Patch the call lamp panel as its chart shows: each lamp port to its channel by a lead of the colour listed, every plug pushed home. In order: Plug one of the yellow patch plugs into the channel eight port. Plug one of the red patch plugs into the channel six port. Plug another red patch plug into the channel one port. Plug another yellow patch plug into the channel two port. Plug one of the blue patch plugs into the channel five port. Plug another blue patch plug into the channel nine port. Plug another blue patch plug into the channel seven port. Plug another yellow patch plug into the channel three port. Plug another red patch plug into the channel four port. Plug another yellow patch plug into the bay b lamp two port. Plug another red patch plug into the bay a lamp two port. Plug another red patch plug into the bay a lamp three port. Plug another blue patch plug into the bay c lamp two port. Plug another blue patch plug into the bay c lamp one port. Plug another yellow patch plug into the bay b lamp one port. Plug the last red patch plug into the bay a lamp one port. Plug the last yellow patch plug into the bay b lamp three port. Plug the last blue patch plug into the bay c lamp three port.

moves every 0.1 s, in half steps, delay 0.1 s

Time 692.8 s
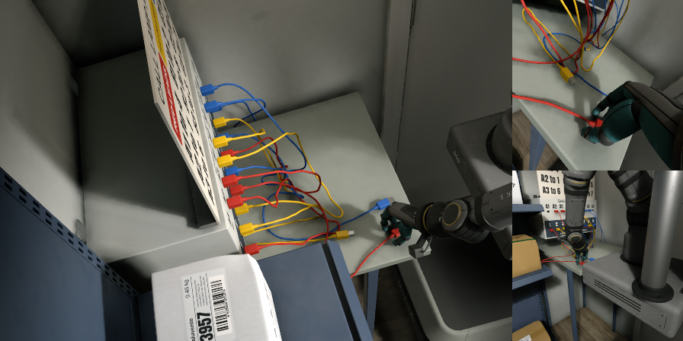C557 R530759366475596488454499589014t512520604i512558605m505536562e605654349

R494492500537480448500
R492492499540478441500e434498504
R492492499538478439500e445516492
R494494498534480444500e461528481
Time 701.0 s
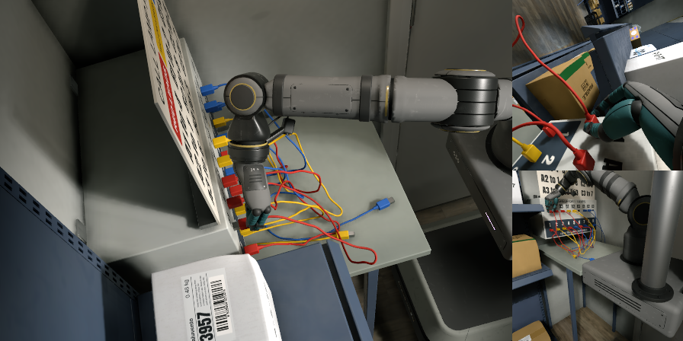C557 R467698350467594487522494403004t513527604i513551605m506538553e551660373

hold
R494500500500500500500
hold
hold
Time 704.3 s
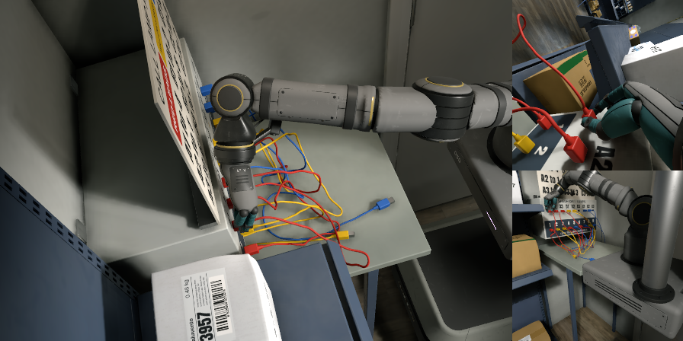C557 R462697350468594487523494403002t520531603i516553606m506538552e544669376

R504504500i498499499
R512500497t499499500i499498499
R516498497t500499500i499499499
Rt499493500i499505499m500499502
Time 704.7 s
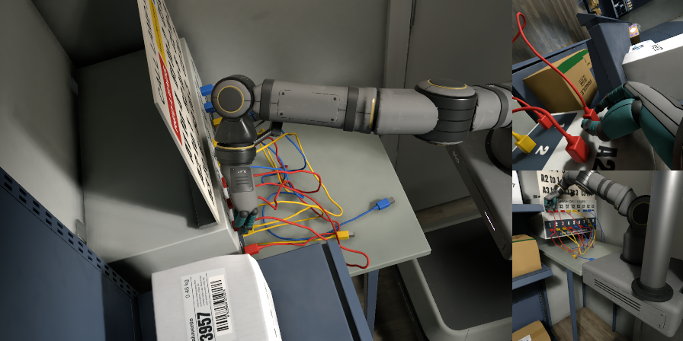C557 R463698350467594487522494403005t518528603i514555606m506538552e546668374

R512496499t496492500i499505499m500499505
R512490503t495492501i500503500m500500506
R518482505t496497501m500500505
R533468510i500499500m500500505
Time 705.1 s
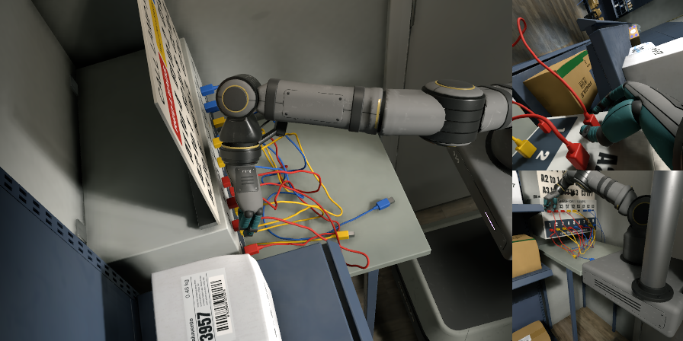C557 R465697349467594487522494403015t515520604i513559605m506537558e548666372

R551458513t499501500
R576458521500502498500
R598464530502504498500m499500501
R621484536504506496500
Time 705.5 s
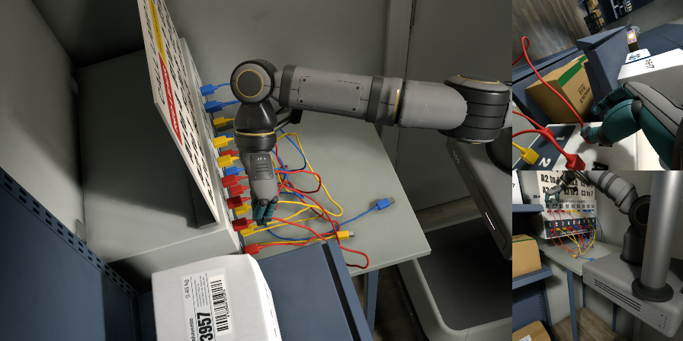C557 R473691352467594487521494402014t513520604i513558605m506537561e554660368

R635504543504506496500
R639532547504506494500m500500501e620448464
R635556547504508494500e610464469
R625582548506508494500e594482470
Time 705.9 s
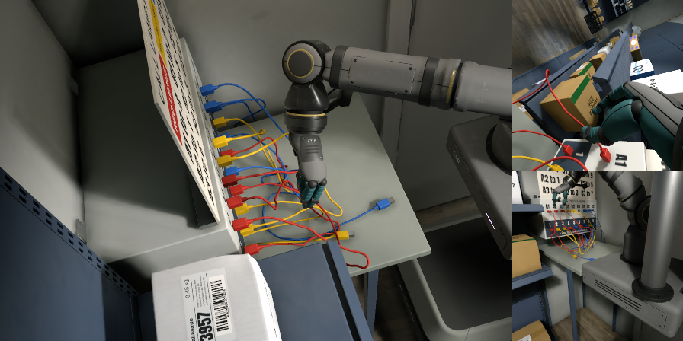C557 R493692358468594490518495402014t513520604i513558605m505536562e572650362

R615602545506508494500e576494471
R599618544506508494500e552504473
R583630541506508494500e531512476
R558640534506508494500e501518480
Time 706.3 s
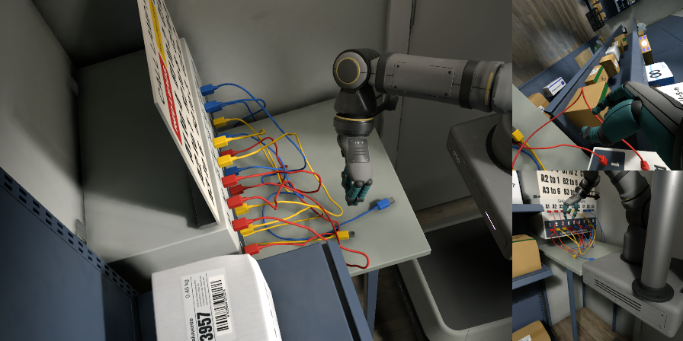C557 R511708365470595493513497401014t513520604i513558605m505536562e585647358

R536646528506510496500e473524484
R507648520506508496500e443534486
R487644511504508498500e425544485
R472628506e419552487
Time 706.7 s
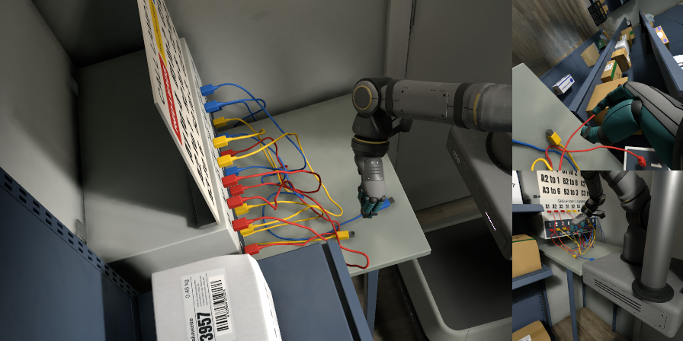C557 R516730369472596497509499400014t513520604i513558605m505536562e583651355

R468608502
R474578500
R480552499
R488528499500500500500
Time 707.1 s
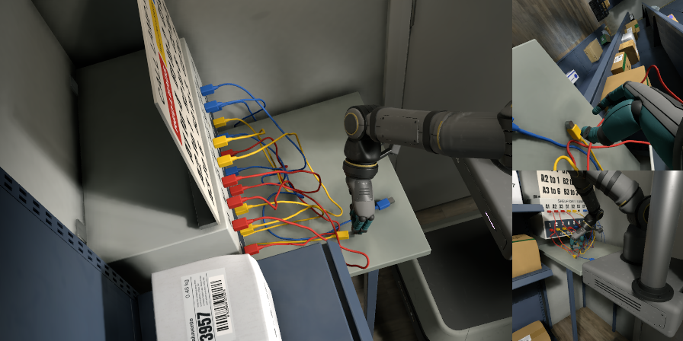C557 R512747369472596498507500400014t513520604i513558605m505536562e571659353

R494514500
hold
hold
hold
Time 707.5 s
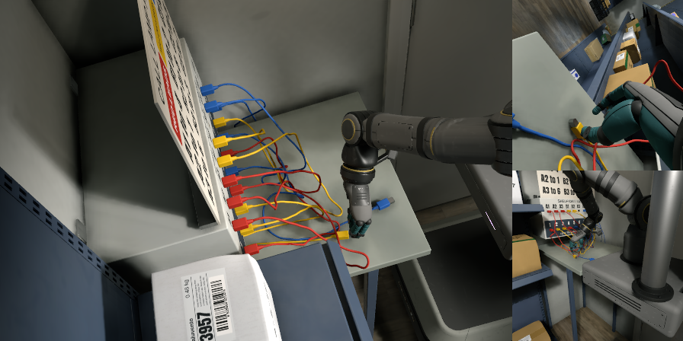C557 R511750369472596498507500400014t513520604i513558605m505536562e568661353

R494510500500502500500
R490520501500504500500
R486534499
R484542499500504500500t500502500i500498500
R486542499t500504500i500496500
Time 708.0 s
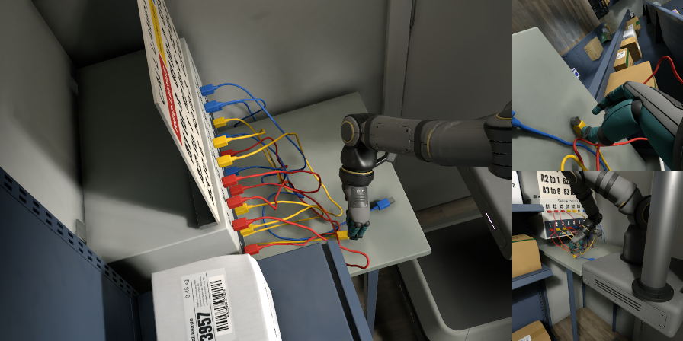C557 R510752368472596498505500400014t513520604i513558605m505536562e567663353

R490536501
R494522500t500504500i500496500
Rt500503500i500496500
Rt500503500i500496500
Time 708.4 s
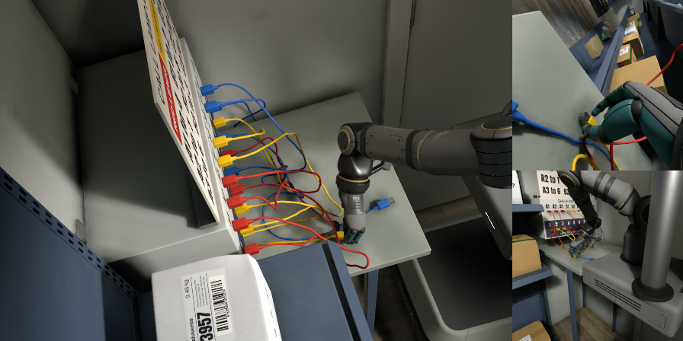C557 R508758368472596499504500400008t513524604i513554605m505536562e563666352

Rt499503500i500495500
Rt499504500i500495500
Rt500501499i500498499
Rt501506498i501493497m500500499
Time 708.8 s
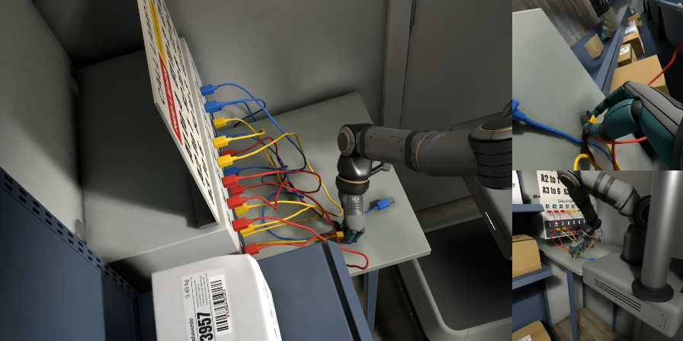C557 R508759368472596499504500400004t513527605i513551606m505536563e563667352

Rt501511496i502489495m500500497
Rt501513496i502488496
R502500500i502489496m500500497
R510498499m500500497
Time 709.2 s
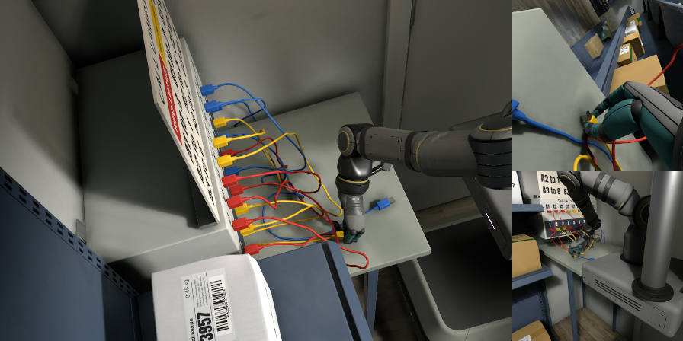C557 R508759368472596499504500400003t513527604i513549605m505537560e563667352

R524496496500498498500
R546494495502494498500m500500497
R566494494502488496500
R582494497502480494500
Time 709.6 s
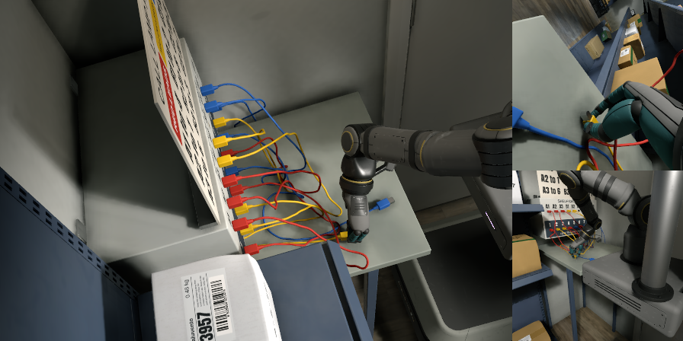C557 R511758368473596498505500400003t513528604i514549605m505537557e565666352

R588496500499476492500t502512496m500500498
R591500508501476490500e529500482
R583504513501478492500e535554448
R573506515501482492500m500501498e539604425
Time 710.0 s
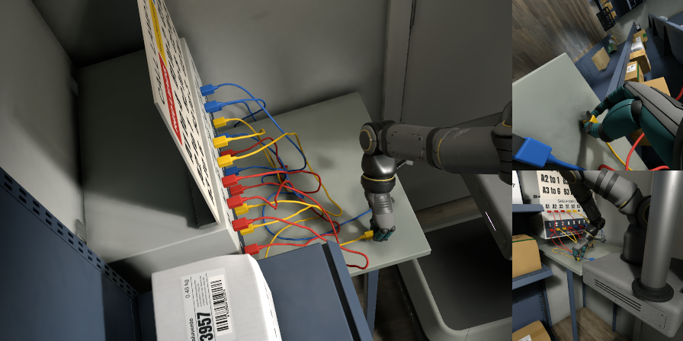C557 R524758367476597496516500401003t513528604i514549605m505537555e570663350

R555504512500486494500e535620428
R533502508500490498500e527592452
R516502505e514554475
hold
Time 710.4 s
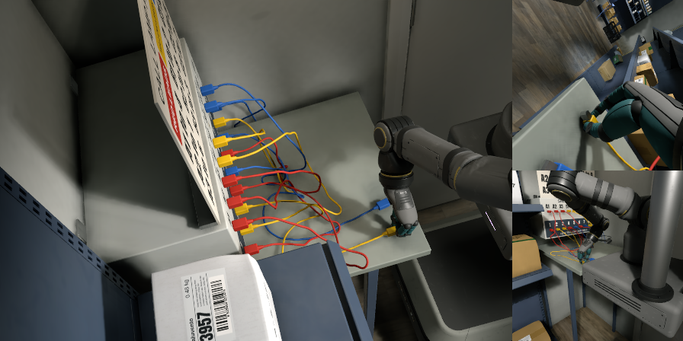C557 R534758369480598495524500403003t513528604i514549605m505538553e576678340

hold
hold
hold
Rt501510497i501491497
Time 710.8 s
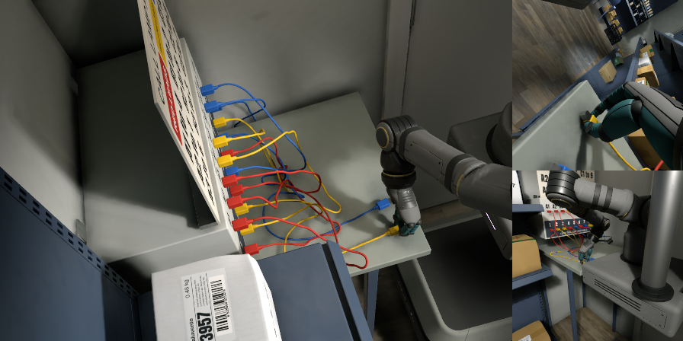C557 R535759369479598495526500403003t513528604i514549605m505538553e576681338

Rt500504499i500497499
Rt500499500i500501500
Ri500501500
Rt500498500i500501500
Rt500498500i500502500
Rt500495500i500506500m500500501
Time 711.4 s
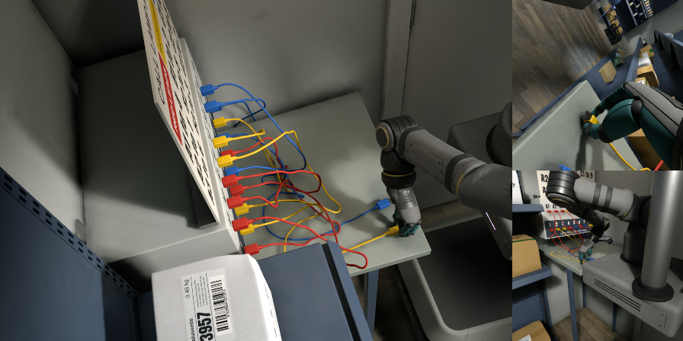C557 R535759369479598495526500403006t513526604i513551605m505538553e576681338

Rt500494500i500508500m500498503
Rm500497505
Rm500499506
Rm500500505
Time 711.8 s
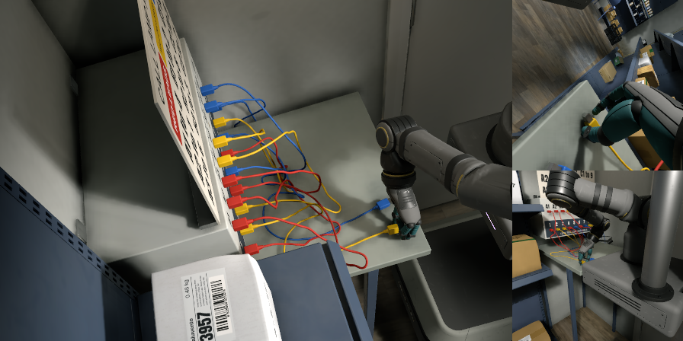C557 R535759369479598495526500403014t513520604i513558605m505536556e576681338

Rm500501504
hold
hold
hold
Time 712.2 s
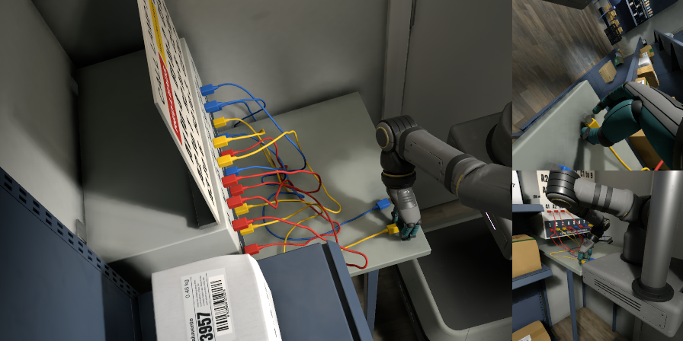C557 R535759369479598495526500403016t513519604i513560605m505536561e576681338

R498498502500500498500m500500501
R496496500502500494500e495482508
R492490499505502480500e483466519
R486486497508504463500e470452530
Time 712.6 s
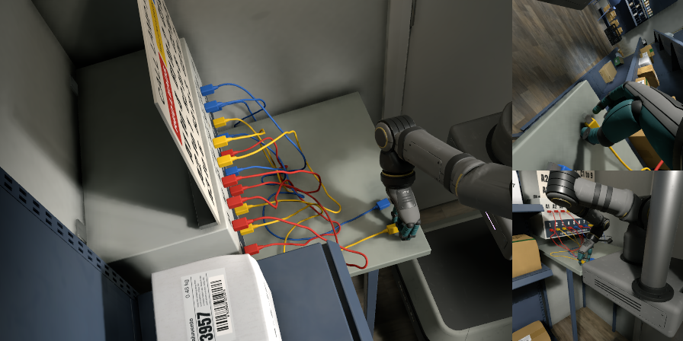C557 R535759369481598495526500403016t513519604i513560605m505536562e576680339

R482482499511506457500e462454537
R482484499511506459500e464458534
R486486501508504471500e476472526
Re485484515
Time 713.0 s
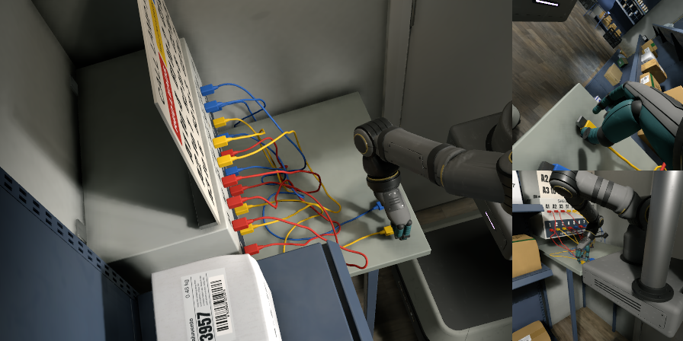C557 R533756369502600500523500403016t513519604i513560605m505536562e571673343

hold
hold
hold
hold
R490500501503500488500t500501500i500499500
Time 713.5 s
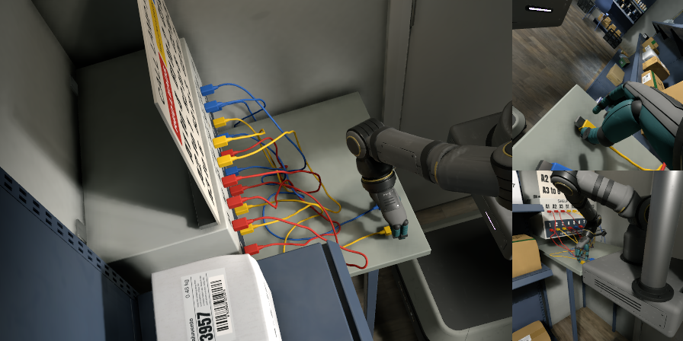C557 R533756369507600502522500403016t513519604i513560605m505536562e569671345

R482502499506500474500t500505499i500495499m500500499e465508518
R468506498511500451500t500501500i499500500m500501500e436512538
R460508497514498439500t500505499i500496499m500500499e421526547
R460508499514498439500t500499501i500501501m500500501e421532549
